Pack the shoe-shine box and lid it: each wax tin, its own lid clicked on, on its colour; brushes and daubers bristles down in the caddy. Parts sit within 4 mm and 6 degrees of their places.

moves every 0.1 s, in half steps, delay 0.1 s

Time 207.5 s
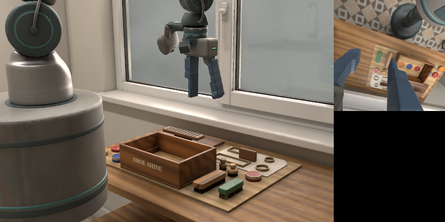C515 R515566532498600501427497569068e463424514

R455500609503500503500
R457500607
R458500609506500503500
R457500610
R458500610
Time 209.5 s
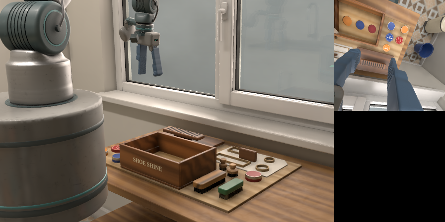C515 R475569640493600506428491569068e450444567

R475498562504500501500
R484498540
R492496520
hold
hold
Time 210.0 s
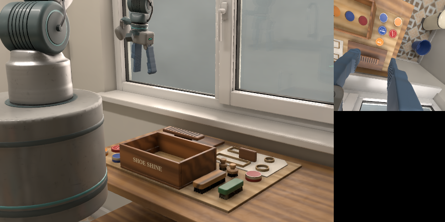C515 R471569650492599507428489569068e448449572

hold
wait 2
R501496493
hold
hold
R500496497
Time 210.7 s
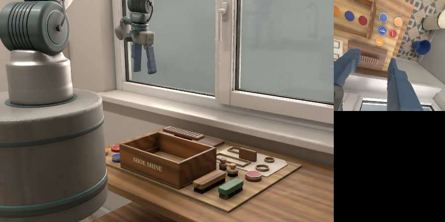C515 R471569649492599508428489569068e448448572

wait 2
R500498497
R500504497e502512504
R500512497e502522504
R501524496e503532503
R501532496e503540503
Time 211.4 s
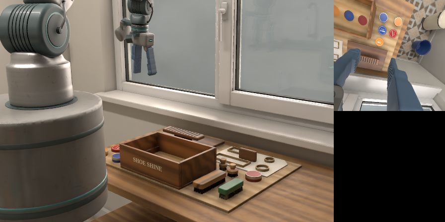C515 R471572650492599508428489569068e448451572

R500540497e502548504
R500548497e503554506
R500556497e503556508
R500550497e505552507
R500542497e503548506
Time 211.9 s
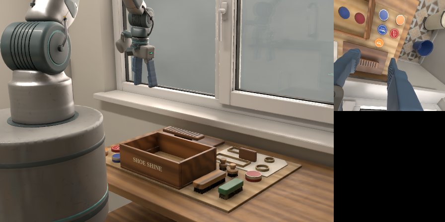C515 R471585650492599507428489569068e449463573

R500536497e501546501
R498540496e501548501
R500542497e503550503
R500540497e503548503
R500542497e502550504
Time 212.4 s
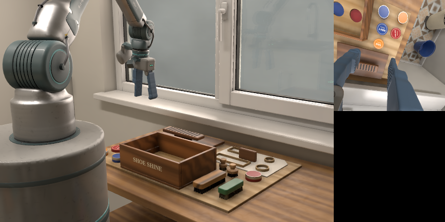C515 R471595650492599508428489569068e449474573

R500540497e503550503
R500544497e502552504
R500544497e502550504
R500544497e502550504
R500538497e503548503
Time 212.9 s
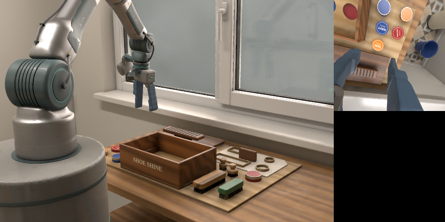C515 R471607650492599508428489569068e449485573

R500540497e503548503
R500538497e503548503
R500542497e503550503
R500544497e503552503
R500544497e503552503
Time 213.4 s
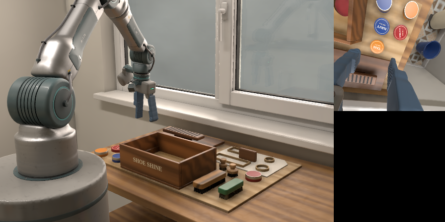C515 R471618649492599508428489569068e449496573

R500542497e503550503
R501540499e503548503
R500542497e502548504
R500540497e503548503
R500540497e501548501
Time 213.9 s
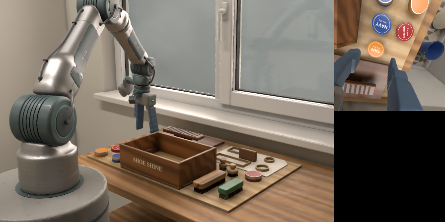C515 R471629649492599508428489569068e449508573

R500534497e501548501
R500528497e501542499
R500518497e500530500
R500508497e503518503
hold
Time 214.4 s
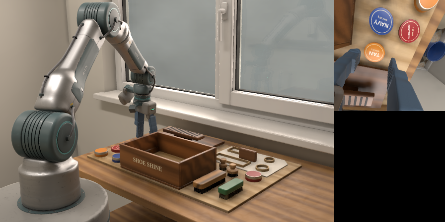C515 R471636649492599508428489569068e448515572

hold
R501502496
R504510487
R506518478
R505526480
R502530489
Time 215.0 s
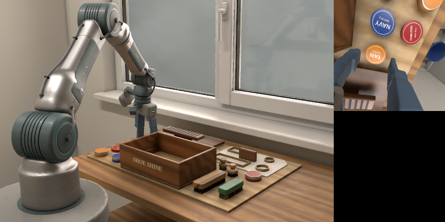C515 R472639647492599508428489569068e449515572

R500530497
R500522497500500500460
R501512496500500500460
R501504496500500500460
R503498497
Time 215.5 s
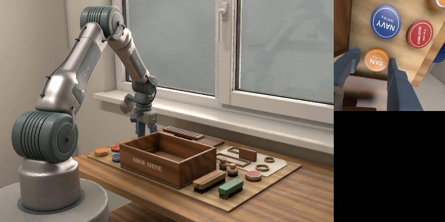C515 R472645646492599507428489569063e450518574

R499498499500498500460
R500498497500500500490
R500498497500500500490
R500498497503500500490
hold
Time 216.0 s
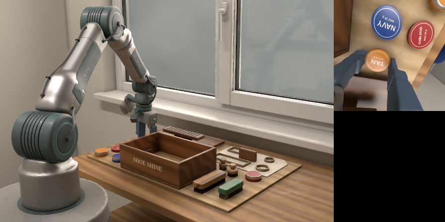C515 R472645646492599507428490568057e450518573

R501498499500500500500
hold
hold
hold
R499478499
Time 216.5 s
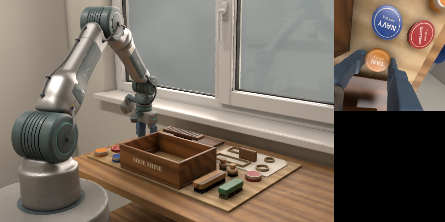C515 R472645646492599507428490568057e450518574

R494456497499500501500
R473440491496500504500
R447442484492500509500
R420462478492500509500
R406482475492500509500
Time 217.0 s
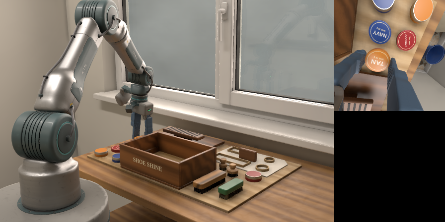C515 R463633644488599503428489569057e445512569

R400498473489500509500
R403498476489500509500
R410500477492498509500
R421498479495498509500
R441496483496500507500
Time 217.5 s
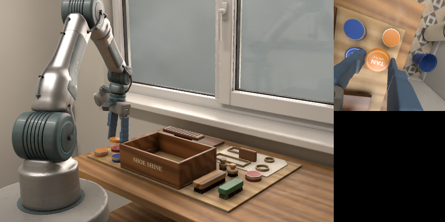C515 R440634639482598496428490569057e436509569

R459496488
R480498492
hold
R500498497
hold
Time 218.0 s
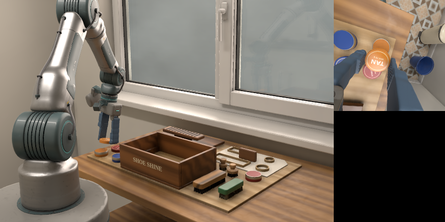C515 R435634637480598495429489570057e434508569

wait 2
R491506489
R482514481499500499500
R478518477
R481516479
R490514485
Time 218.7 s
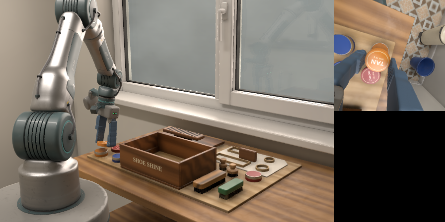C515 R431637634481598494429491570057e432508569

R493512490
R493506490
R490502488
R493500490507500496500
R497500494514500488500
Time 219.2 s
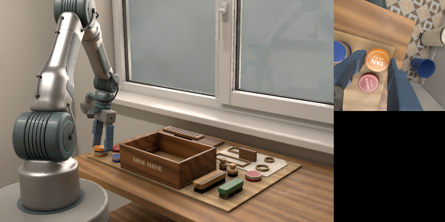C515 R429639632481598494429490570057e431507568

R500502497518500484500
R500500497516500482500
R501506499511500488500
R501508499
R501514499
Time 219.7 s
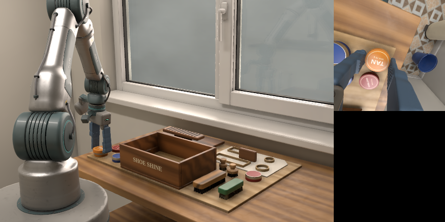C515 R429641632492600506428490568057e428504565

R500512497
R500516497
R500520497
hold
R500520497
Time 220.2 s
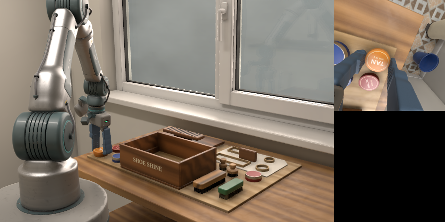C515 R429642632493600506428491569057e428505566

hold
hold
R500496497
R500470497501496501500
R503432494501488501500
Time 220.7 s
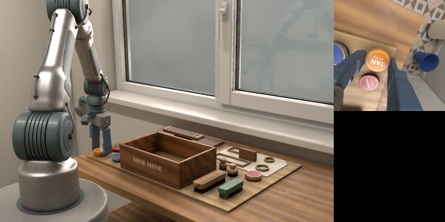C515 R429642632492600506428491568057e428504565

R505400489503478500500
R515394482503468497500
R526404476503464497500
R540424467502462499500
R553442457502462499500
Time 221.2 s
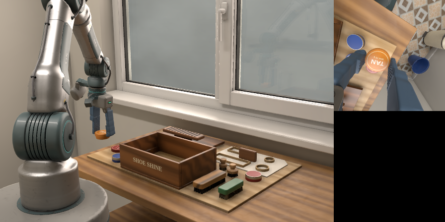C515 R433620628492599507414490550057e428494549

R568462446502462499500
R578478438502464499500
R584496434501466497500
R585506431501466497500
R585512429501468497500
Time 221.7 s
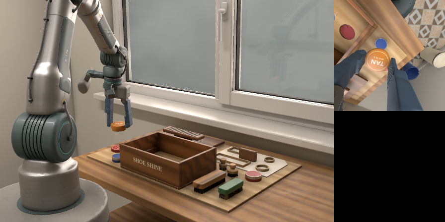C515 R451614615490599506403489520057e434490539

R587514429503468497500
R589516430502468498500
R588514430502468498500
R587514431502470498500
R587514430502470498500
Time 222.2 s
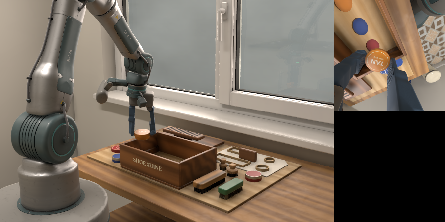C515 R473617598489599506401489492057e443489533

R586514431500468498500
R586514431500468500500
R587514430502468500500
R585518432502470498500
R573528442500470498500
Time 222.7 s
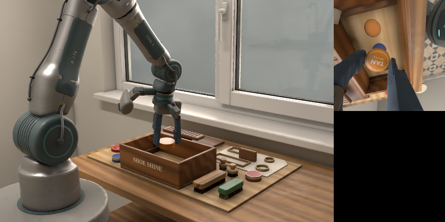C515 R494621581486599506407489465057e454491530

R556538457501472498500
R533542474500476500500
R514536487501484498500
R502520496
hold
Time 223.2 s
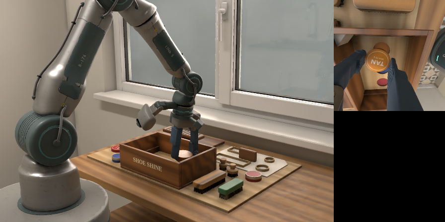C515 R505630573485599504416489447057e462495532

R497498501500500500500
hold
hold
hold
R497510496
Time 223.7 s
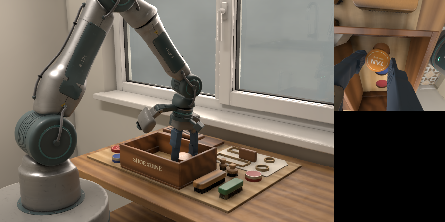C515 R504631573485599504416489447057e463496532

R497522492
R497528492499500502500
R497524494
R497518496
R498514495
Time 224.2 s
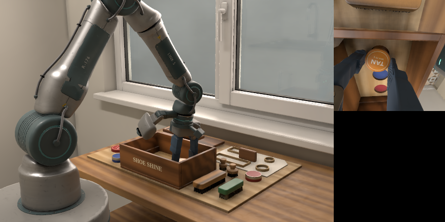C515 R504637572484599503416488447057e466498534

R502506492
R505502491498500499500
R503504495490500493500
R498508499480500487500
R496510503481500488500
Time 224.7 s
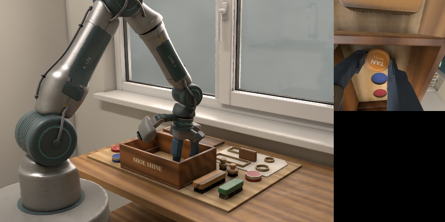C515 R505639570488599497415489448057e466499536

R497508501
R498504499
hold
hold
R498498499500500500500
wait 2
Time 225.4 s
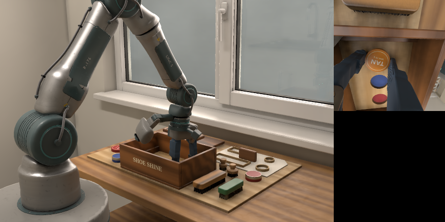C515 R505640571491599493415489448057e465499538

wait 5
R498498499500500500512
hold
hold
hold
hold
R496496498
R496488495
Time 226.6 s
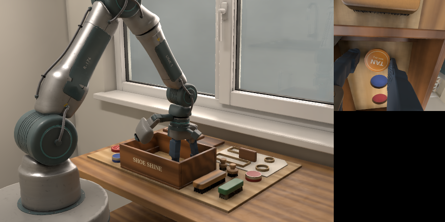C515 R504640571491599493415489448069e465499538

R495468497500498500500
R491446504
R473434526502496501500
R451436549501494503500
R433452568499492502500
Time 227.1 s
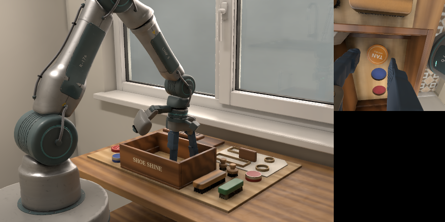C515 R501629574491599494416489446069e457494535

R425468577500492500500
R419478580500492500500
R419478582502492501500
R419478582501492503500
R420476582501492503500
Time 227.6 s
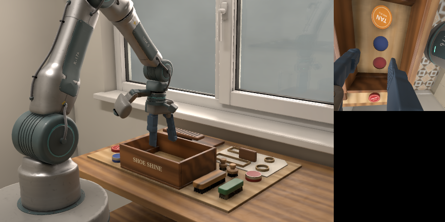C515 R482622593492599492420489441069e447493541

R420478582502494501500
R421478582502494501500
R420478581502492501500
R421480581502492501500
R421488581503492502500
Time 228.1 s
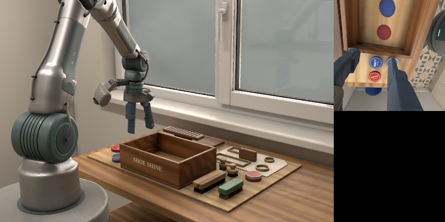C515 R463617614492599491424489436069e439495549

R423504580502492504500
R431532573500490503500
R443560559502490501500
R461580538502492501500
R479580522503494503500
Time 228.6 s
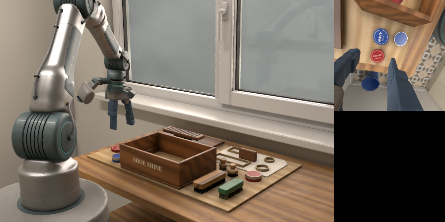C515 R445624632492599491429488430069e434504564

R493566508502494501500
R500544500
R500520497
R500506497
R500498497
